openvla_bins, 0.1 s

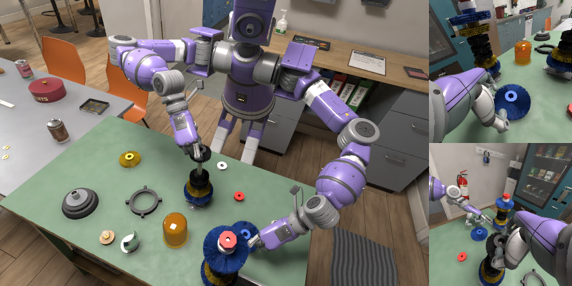R -42 28 712, 32 65 69, 10 70 -71, 18, tips 17 24 106, 17 68 108, 6 45 64, -10 43 57. L 137 296 750, -31 43 85, 79 -38 48, 30, tips 15 -16 107, 16 -78 107, 6 -43 74, -10 -40 66. Base. Camera 776, 8 -71 -70

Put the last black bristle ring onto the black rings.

128 129 129 128 128 128 7 128 128 128 128 128 128 128 128 128 128 128 128 128 128 128 128 128 128 80 128 128 128 128 128 128 128 128 128 128 128 128 128 128 128
